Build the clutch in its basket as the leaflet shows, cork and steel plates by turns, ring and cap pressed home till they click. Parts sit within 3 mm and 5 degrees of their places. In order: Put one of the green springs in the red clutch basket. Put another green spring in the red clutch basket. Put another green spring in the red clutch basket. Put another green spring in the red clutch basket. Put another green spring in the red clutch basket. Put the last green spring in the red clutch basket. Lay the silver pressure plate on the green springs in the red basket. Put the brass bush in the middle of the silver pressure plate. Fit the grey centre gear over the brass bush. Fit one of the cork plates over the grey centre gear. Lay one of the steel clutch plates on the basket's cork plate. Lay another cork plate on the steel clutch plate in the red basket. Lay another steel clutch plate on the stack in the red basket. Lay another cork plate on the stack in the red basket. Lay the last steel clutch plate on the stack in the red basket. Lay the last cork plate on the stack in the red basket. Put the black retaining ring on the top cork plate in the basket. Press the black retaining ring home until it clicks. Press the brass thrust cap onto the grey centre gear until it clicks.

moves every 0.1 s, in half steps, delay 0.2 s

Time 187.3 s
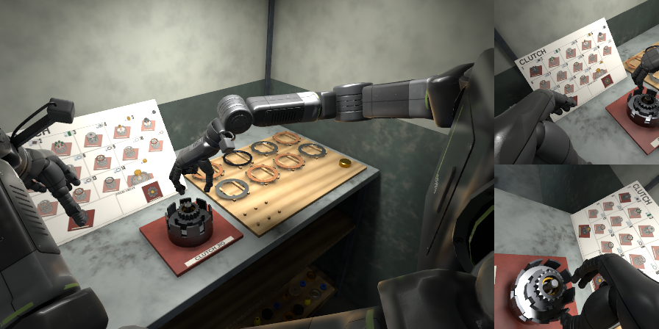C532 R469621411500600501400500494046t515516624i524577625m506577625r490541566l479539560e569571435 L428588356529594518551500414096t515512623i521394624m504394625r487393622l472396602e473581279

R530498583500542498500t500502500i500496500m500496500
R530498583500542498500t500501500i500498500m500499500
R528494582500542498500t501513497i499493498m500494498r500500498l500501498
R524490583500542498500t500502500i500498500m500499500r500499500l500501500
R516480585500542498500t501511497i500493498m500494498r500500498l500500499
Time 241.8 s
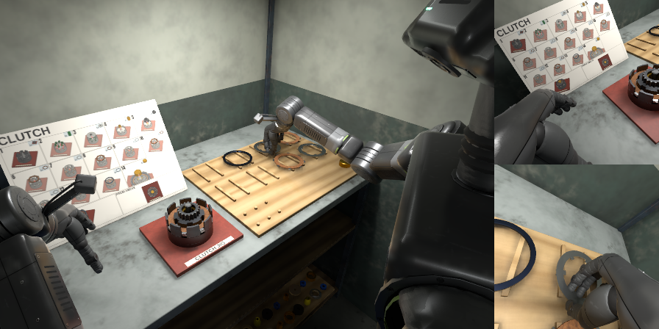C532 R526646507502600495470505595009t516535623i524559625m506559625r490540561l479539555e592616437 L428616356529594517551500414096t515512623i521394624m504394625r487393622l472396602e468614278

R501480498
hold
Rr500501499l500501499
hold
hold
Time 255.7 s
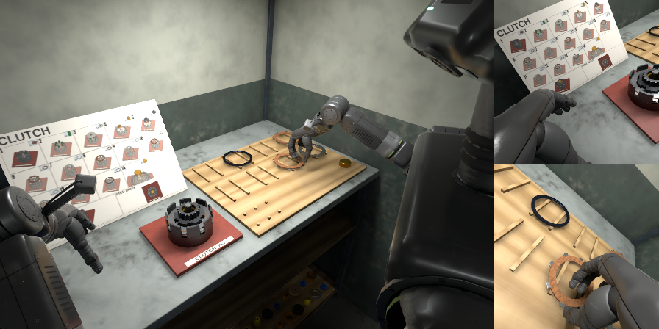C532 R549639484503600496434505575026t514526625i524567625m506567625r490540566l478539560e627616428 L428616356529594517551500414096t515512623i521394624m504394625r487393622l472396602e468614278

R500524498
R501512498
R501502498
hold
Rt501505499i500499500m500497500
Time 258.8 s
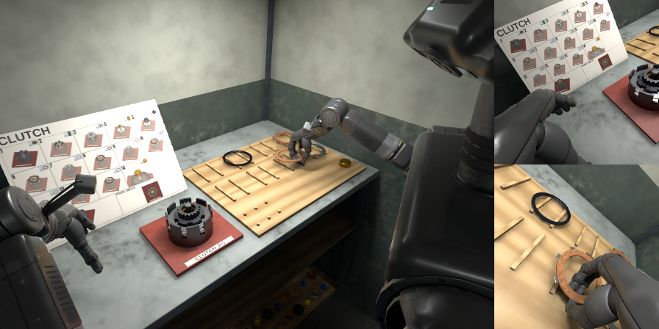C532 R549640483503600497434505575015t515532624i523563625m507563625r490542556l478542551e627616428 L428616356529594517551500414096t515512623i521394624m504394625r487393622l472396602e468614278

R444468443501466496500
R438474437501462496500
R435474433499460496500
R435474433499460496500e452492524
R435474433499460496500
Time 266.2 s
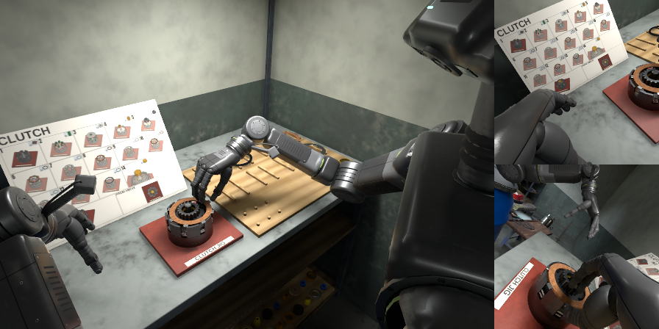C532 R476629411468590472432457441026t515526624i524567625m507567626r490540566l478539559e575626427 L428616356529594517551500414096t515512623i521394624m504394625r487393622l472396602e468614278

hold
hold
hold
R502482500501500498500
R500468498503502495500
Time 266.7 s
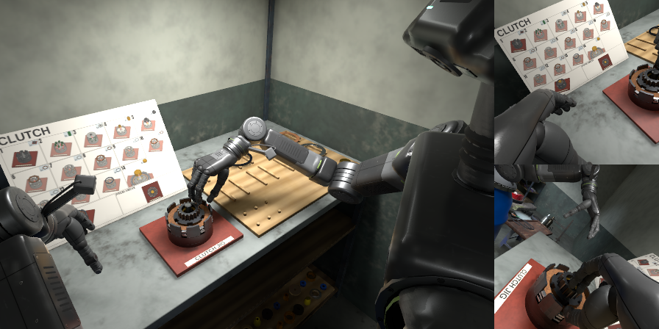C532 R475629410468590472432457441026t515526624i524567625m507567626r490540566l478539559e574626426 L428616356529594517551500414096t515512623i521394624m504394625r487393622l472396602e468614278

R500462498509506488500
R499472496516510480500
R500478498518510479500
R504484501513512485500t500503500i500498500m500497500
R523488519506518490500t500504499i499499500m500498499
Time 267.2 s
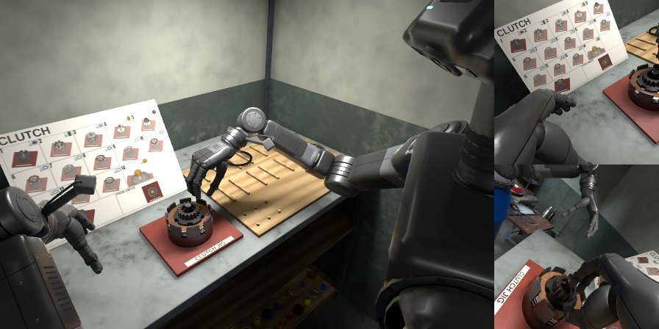C532 R475623410475594479427467441026t515526624i524567625m507567626r490540566l478539559e571621429 L428616356529594517551500414096t515512623i521394624m504394625r487393622l472396602e468614278

R544492539499526496500t501508498i499497499m500496498r500501498l501500499
R565496559492532502500t500501500i499500500m500499500r500501500l501500500
R573498567487536505500t500503500i500498500m500497500r500500499
R577502572487540505500t500506498i500496499m500496499r500500498l500500498
R574502569488540503500t500498500i501500500m500501500r500500501l500500501
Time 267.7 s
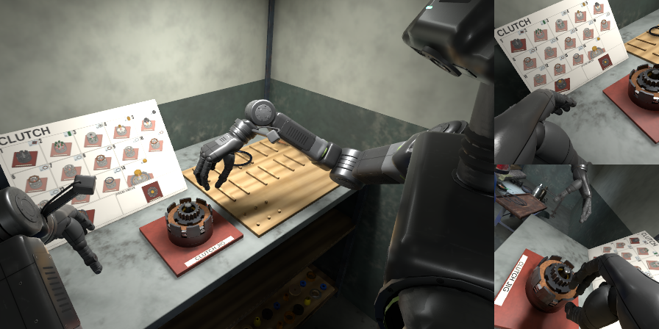C532 R480621416480597486416475452018t515532623i523565625m506564624r490540565l479539559e578619433 L428616356530594517551500414096t515512623i521394624m504394625r487393622l472396602e468614278

R573504567492540500500t500496501i500500501m500502501
R571506565491540498500r500500502
R569508564495540495500
R568510562496540491500
R566512561497540488500e561490490
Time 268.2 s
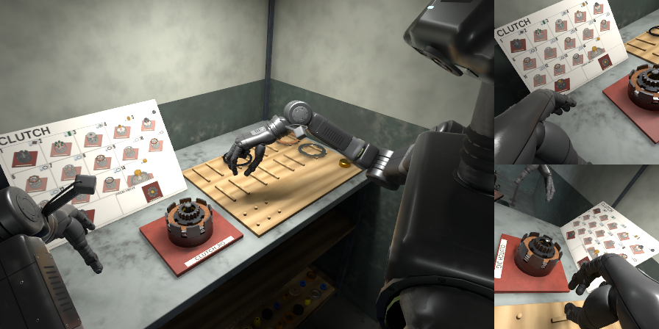C532 R499622433472595485406469486019t515530624i524564625m507564625r490540566l479539560e604619433 L428616356530594517551500414096t515512623i521394624m504394625r487393622l472396602e468614278

R563512559497540488500
R563512559497540488500
R563512559497540488500
R563512559497540488500
R563512559497540488500
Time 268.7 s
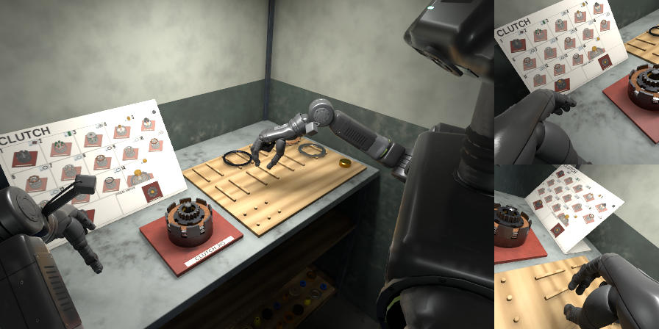C532 R517626451475596492406477524020t515529624i523564626m507564626r490540566l479539560e620616431 L428616356530594517551500414096t515512623i521394624m504394625r487393622l472396602e468614278

R561512560497540488500
R564512561497540488500
R564512561497540488500
R564512561497540488500
R563512559497540488500
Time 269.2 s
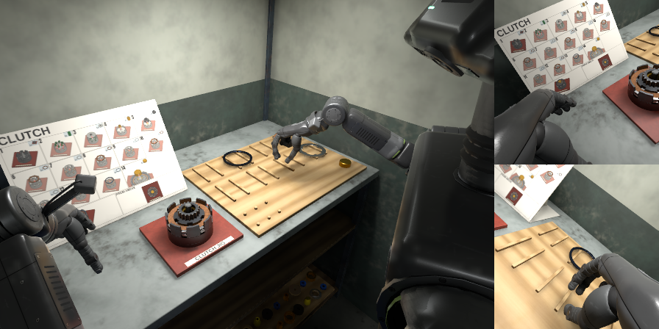C532 R532629466481598496416486553020t515529624i523564626m507564626r490540566l479539560e628615427 L428616356529594517551500414096t515512623i521394624m504394625r487393622l472396602e468614278

R561510560497540488500
R561512560497540486500
R564512561497540486500
R563510559497540488500
R563510559497540488500
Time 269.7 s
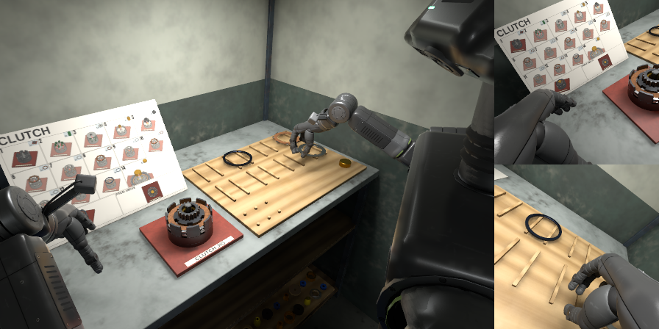C532 R548633481489599497439495579020t515529624i523564626m507564626r490540566l479539560e631614426 L428616356529594517551500414096t515512623i521394624m504394625r487393622l472396602e468614278

R559510558497538488500
R554510553498536490500
R543506541498528492500
R529502528501518494500
R515498513501510496500
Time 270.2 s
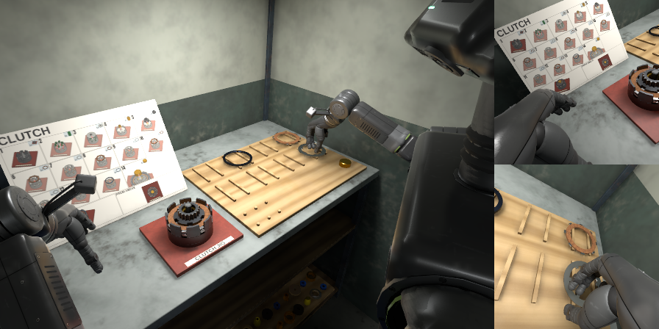C532 R565637498499600496472504596020t515529624i523564626m507564626r490540566l479539560e631611429 L428616356529594517551500414096t515512623i521394624m504394625r487393622l472396602e468614278

hold
R501498498
hold
hold
hold
hold
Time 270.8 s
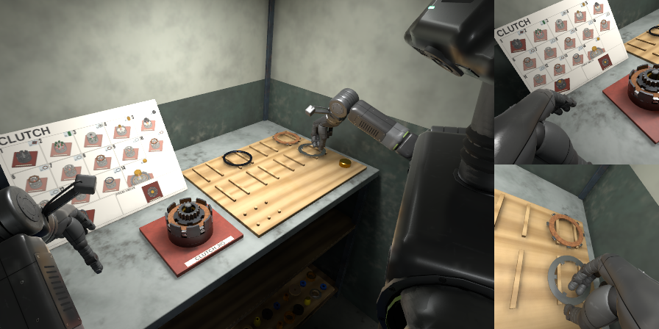C532 R569638502501600495481505598020t515529624i523564626m507564626r490540566l479539560e630610430 L428616356529594517551500414096t515512623i521394624m504394625r487393622l472396602e468614278

R499496496
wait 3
R501506498
R501516498
R501528498
R500532498
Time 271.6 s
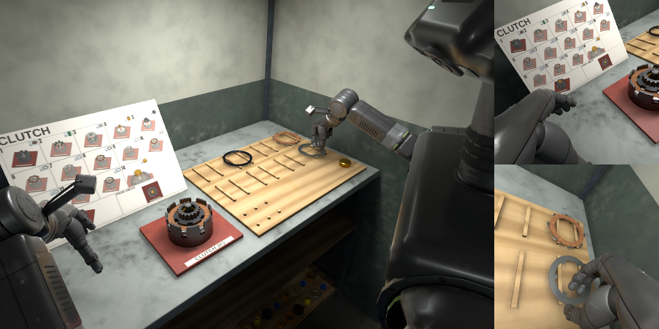C532 R569638502501600495481505598020t515529624i523564626m507564626r490540566l479539560e630610430 L428616356529594517551500414096t515512623i521394624m504394625r487393622l472396602e468614278

R499528496
R501520496
R504510499502496501500
R508506500500492500500
R510506500500492500500
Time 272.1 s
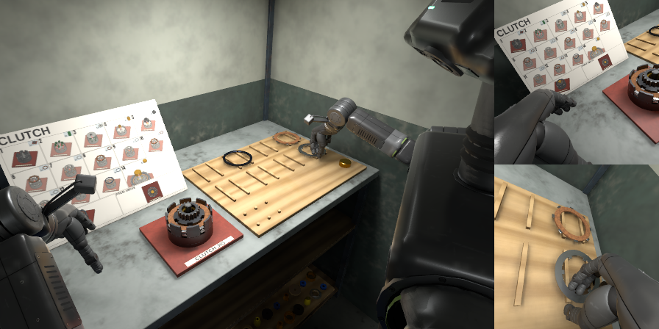C532 R569645502501600496481504598020t515529624i523564626m506564625r490540566l479539560e630613428 L428616356529594517551500414096t515512623i521394624m504394625r487393622l472396602e468614278

R512504499500492500500
R512504499498490500500i500501500
R512504499498490499500i500502500
R513504501500490498500
R513504501500490498500
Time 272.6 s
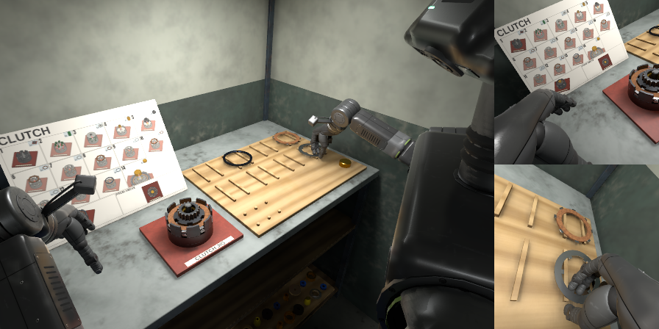C532 R570645502500600497474503596020t515529624i523563625m507564626r490540566l479539560e632614426 L428616356529594517551500414096t515512623i521394624m504394625r487393622l472396602e468614278

R513502501500490498500
R513502501498492499500i501503501
R511502502500492498500
R511504502500492498500
hold
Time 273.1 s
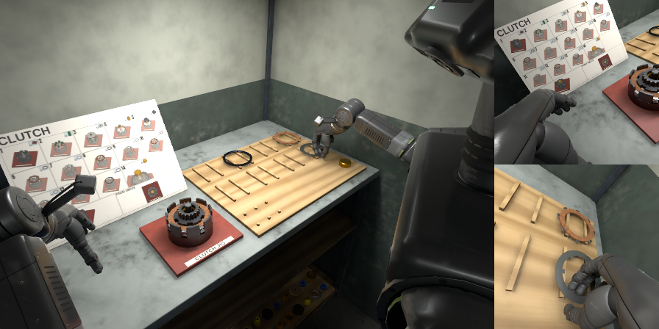C532 R572646503501600497466503594020t515529624i524563625m506564626r490540566l479539560e633613426 L428616356529594517551500414096t515512623i521394624m504394625r487393622l472396602e468614278

Ri500503501
hold
R501502498498500500500
Ri499502500
hold
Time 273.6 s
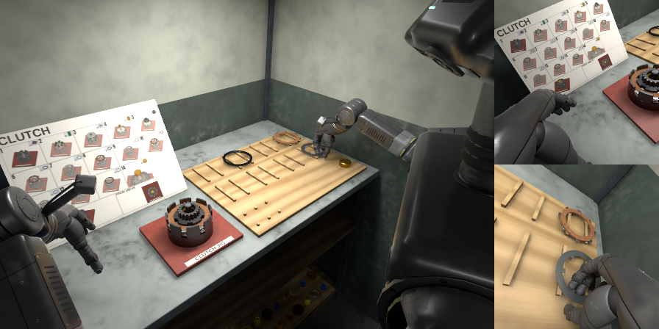C532 R574646504502600497463504593021t515529624i524565626m506564626r490540566l479539560e634613426 L428616356529594517551500414096t515512623i521394624m504394625r487393622l472396602e468614278

R501498498500502500500i499499500
R500498498500504500500
R498496499500506500500i500498500
R496496501500508500500
R496496501500510500500
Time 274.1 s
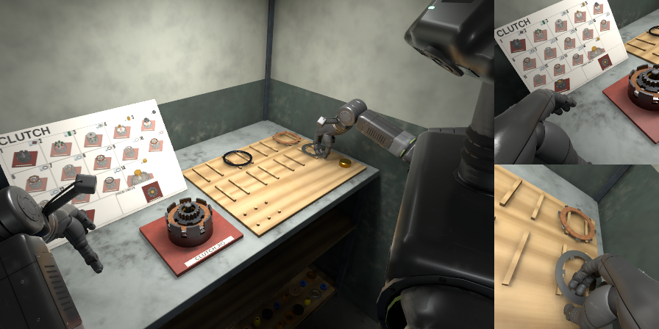C532 R574646504501600496464504593021t515529624i523567626m506564626r490540566l479539560e634613426 L428616356529594517551500414096t515512623i521394624m504394625r487393622l472396602e468614278

R498496500500510500500i500499500
R498500500500508500500
R498504500
R500508500
hold
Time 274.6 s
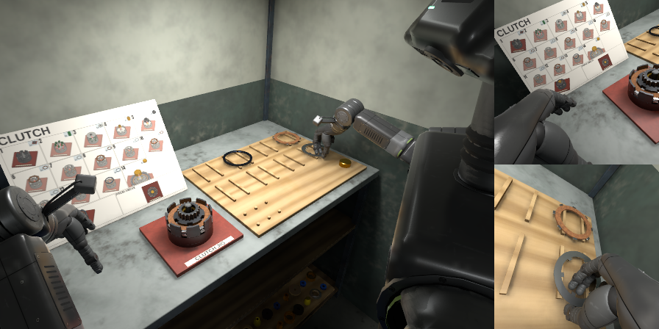C532 R573646504501600496471505596021t515529624i524565626m506564626r490540566l479539560e632613426 L428616356529594517551500414096t515512623i521394624m504394625r487393622l472396602e468614278

hold
Ri500501500
Rt500505500i500494500m500495500
hold
Rt500505500m500494500
Rt499500500i500493500m500499500
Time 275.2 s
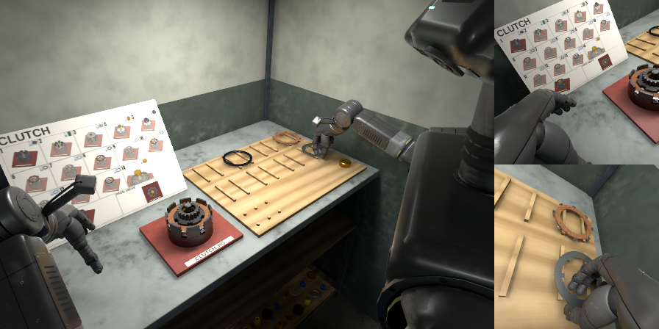C532 R573647505501600496471504596019t515529624i523563626m506563626r490540566l479539560e632613426 L428616356529594517551500414096t515512623i521394624m504394625r487393622l472396602e468614278

Rt500501499i500497499m500498499
Rt500508498i499496498m500496498r500500499l500500499
Rt501515496i499496498m499493497r500500497l500500497
Rt502519495i499494498m499492497
R501498496t502517495i499494498r500500497l501500497
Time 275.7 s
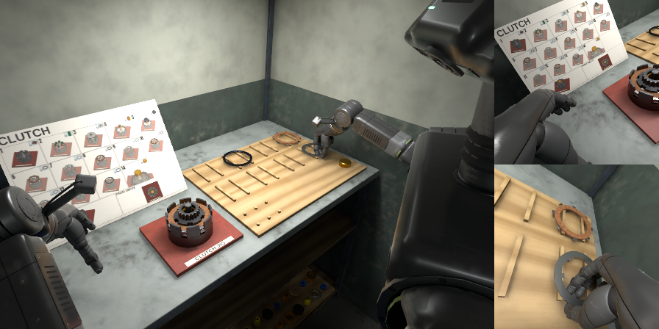C532 R573647505501600496471504596012t515531624i524557625m507560625r490540566l479539560e632613426 L428616356529594517551500414096t515512623i521394624m504394625r487393622l472396602e468614278

R501494496i498492497r500500497l501501498
R501486498t501515495m500492497l501501498
R501478498r500500497l500500498
R500472498r500500497l500500498
R499472496
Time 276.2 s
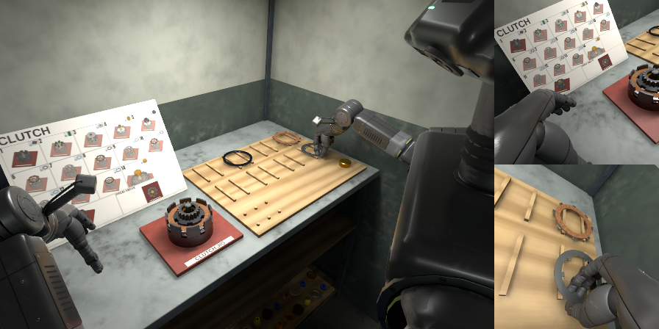C532 R573647505501600495471505596009t515534624i524557625m506559625r490540561l479540556e632613426 L428616356529594517551500414096t515512623i521394624m504394625r487393622l472396602e468614278

R500476498m500492496r500501497l500501498
hold
hold
R501496498r499501499l500501498
hold
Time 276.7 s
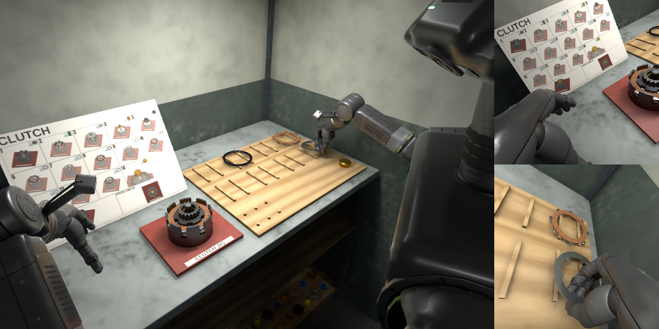C532 R573642505501600495471505596008t515534624i524557625m506559625r490541558l479541553e632611428 L428616356529594517551500414096t515512623i521394624m504394625r487393622l472396602e468614278

hold
Rr500501499
R500488498
R499472496
R489460486500494500500
